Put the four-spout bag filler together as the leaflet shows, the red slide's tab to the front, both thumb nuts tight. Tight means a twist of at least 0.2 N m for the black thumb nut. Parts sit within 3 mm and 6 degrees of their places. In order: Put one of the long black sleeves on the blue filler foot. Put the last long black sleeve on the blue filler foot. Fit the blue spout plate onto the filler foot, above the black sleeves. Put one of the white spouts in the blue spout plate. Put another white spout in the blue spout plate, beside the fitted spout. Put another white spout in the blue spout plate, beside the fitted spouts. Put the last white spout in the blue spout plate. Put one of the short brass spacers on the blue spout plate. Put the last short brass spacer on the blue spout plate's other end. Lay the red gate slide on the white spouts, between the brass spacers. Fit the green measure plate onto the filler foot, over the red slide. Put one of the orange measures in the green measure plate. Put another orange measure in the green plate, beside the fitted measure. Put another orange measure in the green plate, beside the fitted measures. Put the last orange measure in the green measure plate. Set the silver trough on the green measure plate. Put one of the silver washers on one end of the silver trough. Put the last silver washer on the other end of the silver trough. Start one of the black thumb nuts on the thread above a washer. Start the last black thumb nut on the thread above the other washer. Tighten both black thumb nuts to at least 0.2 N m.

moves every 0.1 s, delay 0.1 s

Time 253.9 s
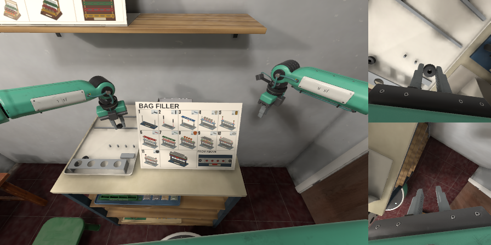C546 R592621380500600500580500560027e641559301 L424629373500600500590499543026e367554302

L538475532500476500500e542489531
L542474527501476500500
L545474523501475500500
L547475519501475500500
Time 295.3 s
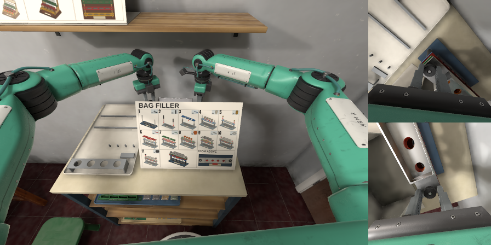C546 R519620398500600499512501599034e589559336 L456618400500600501590500545024e403553323

R500498498500443500500 L500499497500557500500
R500499499500443500500 L500499497500557500500
R500499499500444500500 L500499497499557500500
R500499498500443500500 L499499497499557500500
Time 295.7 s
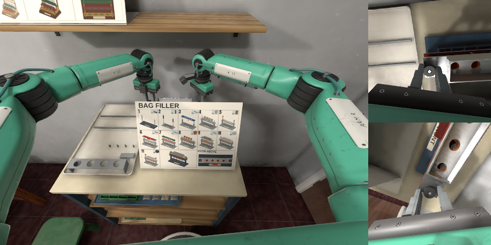C546 R519620398500600499435501576034e589560336 L456618400500600501593501464024e402554323

R500498498500443501500 L499499497499557500500e504501501
R500499499500443501500 L499499497500557500500
R500499499501443500500 L499499497500557500500
R499499498501443500500 L499499498499557500500
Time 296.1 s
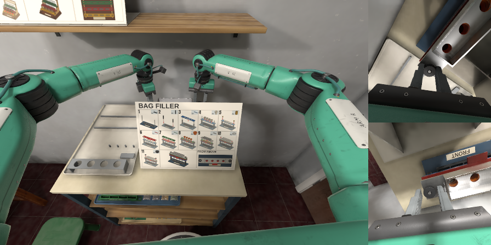C546 R519620398499600499400499502034e589560336 L456618400500600501535501406024e402555323

R499498498500447500478 L499499498500557501500
R500499499500467500500 L499499498500557501500
R500500499500492500500 L499499498500557501500
R499499498500521500500 L499499498500557500500
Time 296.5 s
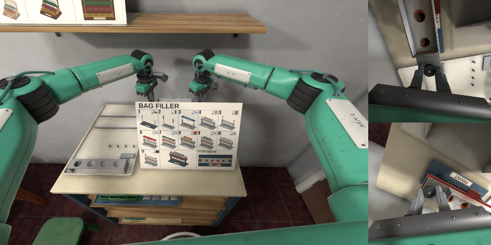C546 R519620398499600499422499438026e589560336 L456618400500600501454501411024e402556323

R499499498500544499500 L499499499500557500500
R499499498500555499500 L499499499500557500500
R499499498500557500500 L499499499500557500500
R499499498500558500500e496498501 L499498499500557501500e504504502
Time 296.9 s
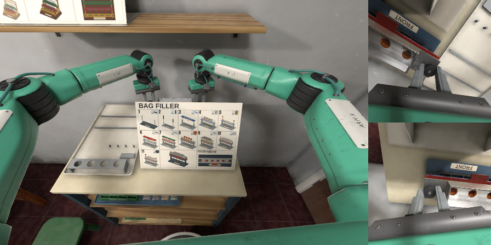C546 R519620398500600499401500484026e589560336 L456618400500600501403500474024e402557323

R499499498500558500500 L500498499500553501510
R499499498500557500500 L500498499500533500500
R499499498500557500500 L500499498500509500500
R499499498500557500500 L499500498500480501500e504498502
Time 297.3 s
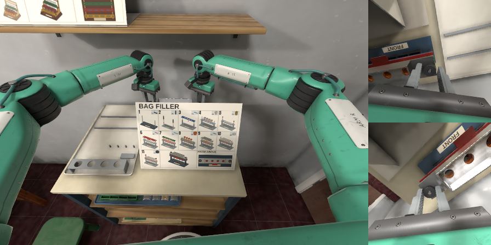C546 R519621398500600500422500562026e589560336 L456619400500600501409500542034e402559323

R499499498500557500500 L499499498500457501500
R499499498499557500500 L500498499500446500500
R499499498499557500500 L500499499500445500500
R499499498500557500500 L500499499500445500500
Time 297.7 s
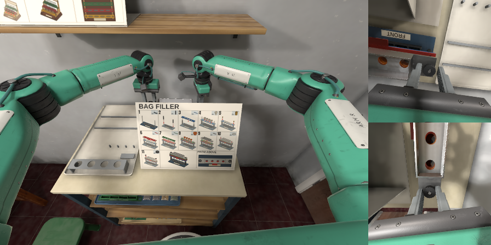C546 R519621398500600500493500600026e589561336 L455619400500600500400500493034e402558323

R499499498500558500500 L500499498501445500500
R499499498500558500500e496499501 L500499498501445500500e502503501
R499499498500557500500e497499501 L499499498500445500500e504498501
R499499498500557500500 L499499499500445499500
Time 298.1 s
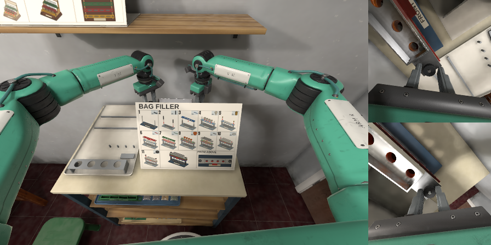C546 R519621398500600500570500572026e588560336 L456619400500600501436500423034e402558323

R499499498500557500500 L500498499501445500500
R499499498500557500500 L500498499500445500500
R499499498500557500500 L500499498500445500500
R499499498500557500500 L499499498500445500500
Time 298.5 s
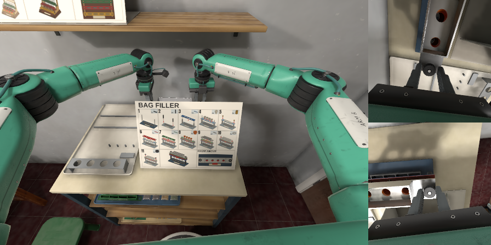C546 R519619398500600500600500497026e588559336 L456617400500600500511500401034e402555323

R499499498500557500500 L500499498500445500500
R499499498500558500500 L500499499501445500500
R499499498500558501500 L500499499501445500500
R500498498499558500500 L499499499500445500500
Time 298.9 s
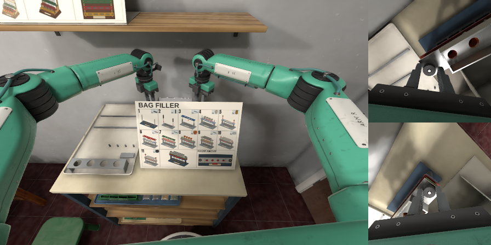C546 R519619398500600500566500424026e589559337 L456617400500600500579500439034e402554324

R500498499499557500500e497498500 L499499499500446500500
R500498498500557500500 L500499498500445500500
R501498498500554500500 L501498498501445500500
R501499498500535500500 L500499498500445500500
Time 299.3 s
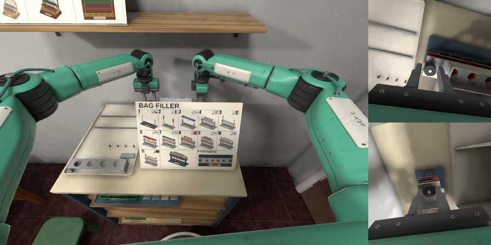C546 R519620398500600500489500401026e589559336 L456618400500600500599500515034e402554323

R500499498500514500500 L500498498500445500500e505496501
R500499498 L500499499500445500500
L500498499500445500500
L500499499500445500500
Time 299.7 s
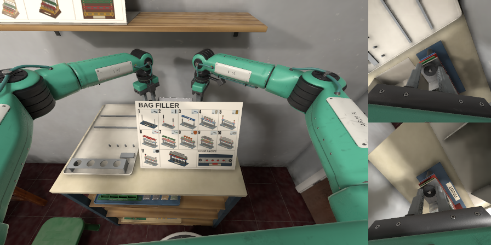C546 R519619398500600500459500409026e589559337 L456617400500600500558500582034e403552323

L500499498500445500500
L500499498500445500500
L499498499500449500478
L500498499500467500500
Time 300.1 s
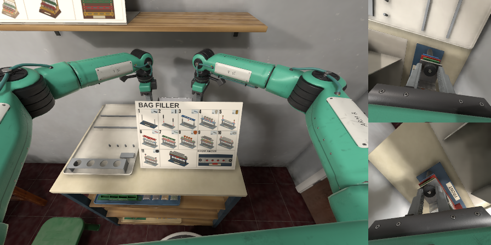C546 R519619398500600500458500409026e589559336 L456617400500600500481500598034e403551323

L500499498500491500500
L500499498500520500500
L500499498500542500500
L500499498500552500500
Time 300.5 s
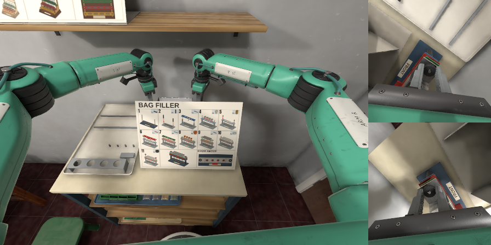C546 R519619398500600500458500409026e589559336 L456617400500600500465500594025e403550323

L500499498500550500500
L500499498500532500500
L500499498500513500500
hold
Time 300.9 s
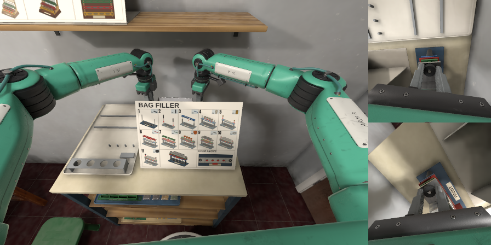C546 R519619398500600500458500409026e589559336 L456617400500600500528500596025e403552323

hold
L500499498500521500500
L500499498500543500500
L500499498500553500500
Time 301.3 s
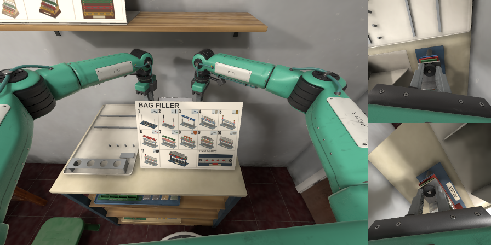C546 R519619398500600500458500409026e589559336 L456617400500600500541500591025e403552323

L500499497500553500500
L500499497500553500500
L500499498500554500500
L500499498500554500500e505500502
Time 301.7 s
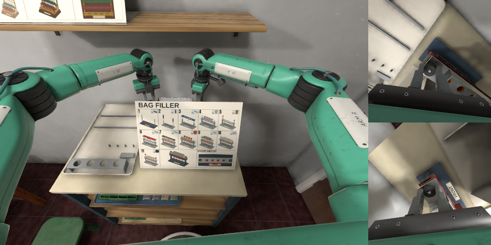C546 R519619398500600500458500409026e589559336 L456617400500600501593500537025e402553323

L500499498500553500500
L500499498500553500500
L499499498500554500500
L499499498500554500500
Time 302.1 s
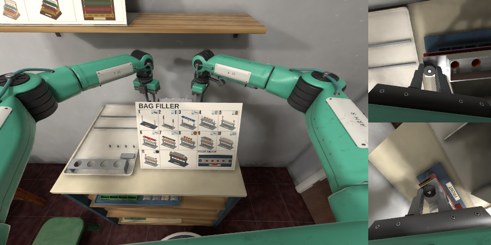C546 R519620398500600500458500409026e589559336 L456618400500600500592500460024e402554323

L499499498500554500500
L499499498500554500500
L499499498500554500500
L499499498500554500500
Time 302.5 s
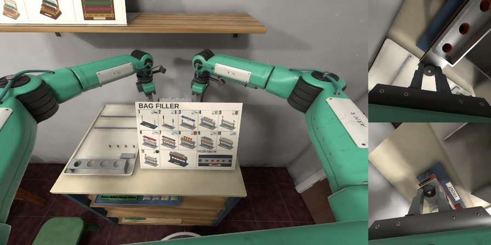C546 R519620398500600500458500409026e589559336 L456618400500600500537500407024e402555323

L499499498500554500500
L499499498500555500500
L500499498500555500500
L501499497500555500500
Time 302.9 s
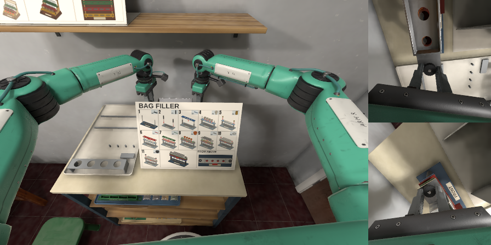C546 R519620398500600500458500409026e589559336 L455618400500600500461500408027e402556323

L501498497500551500500
L500498497500533500500
hold
hold
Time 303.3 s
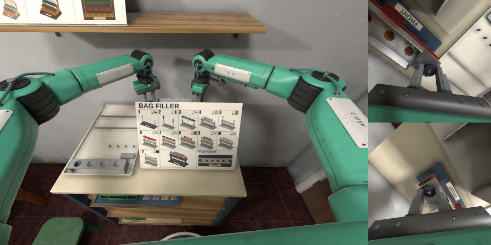C546 R519620398500600500458500409026e589559336 L456618400500600501413501452027e402557323

hold
R500499498500500500510 L499499499500524500500
R500499498500496500508 L499499499500547500500
R500499498500479500500 L500499498500557501500
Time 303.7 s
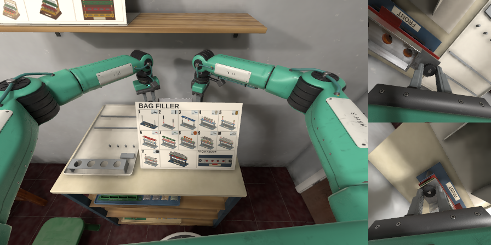C546 R519620398500600500458500409036e589559336 L456618400500600501406501465027e402557323

R500499499500461500500 L500499498500553500500
R500499499500452500500 L500499498500534500500
R500498499500450500500 L500499499500514500500
R500498499500449500500
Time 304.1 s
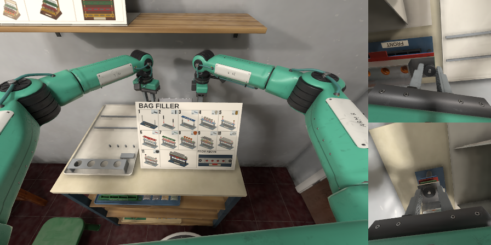C546 R519620398500600499505499400034e589560337 L456618400500600500405500532027e402558323

R500499499500449500500
R500499499500449500500
R499499499501450500500
R499499498501450500500
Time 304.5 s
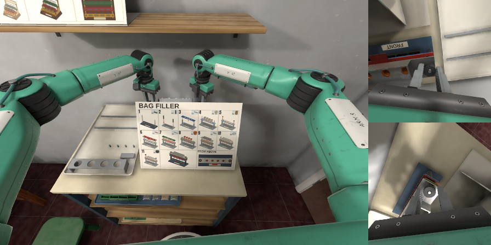C546 R519620398500600499571499430034e588560337 L456618400500600500406500534026e402558324

R500499498500449500500
R501499499500449500500
R500499499500450500500
R500499499500450500500
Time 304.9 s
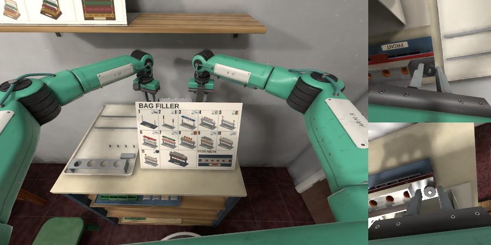C546 R519620398500600499600500496034e589560337 L456618400500600500406500534026e402558324

R500499499500453501478
R500499499500470501500
R500499499500492500500
R499499498500521500500
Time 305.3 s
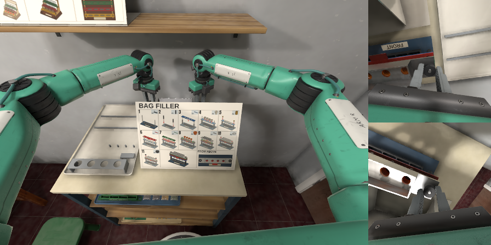C546 R519620398500600499584501555026e589560337 L456618400500600500406500534026e402558324

R499499498500544500500
R499499498500556500500e497498501 Le504502503
R499499498500555500500
R499499499500535500500
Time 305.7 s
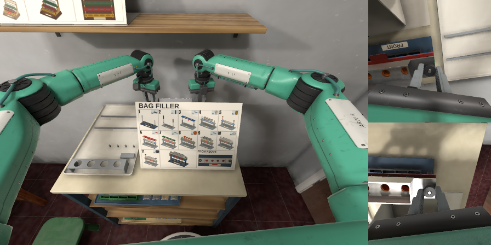C546 R519620398500600499600500508025e589559337 L456618400500600500406500534026e402558324

R499499499500514500500
hold
hold
L500499499500506500500
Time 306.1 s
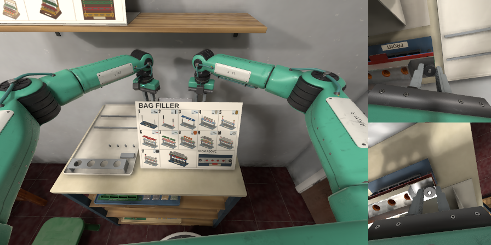C546 R519620398500600499597500478026e589559337 L456618400500600500406500534026e402558324

L500499499500510500500
L500499498500508500500
hold
hold
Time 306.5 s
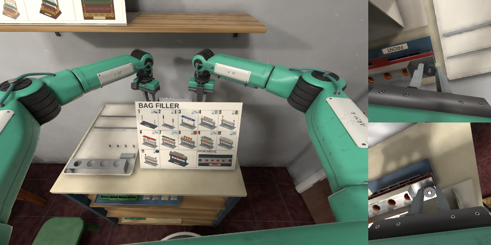C546 R519620398500600499597500477026e588559337 L456618400500600500409500542026e402558324

R499499499500501500514 L500499498500501500514
hold
hold
hold
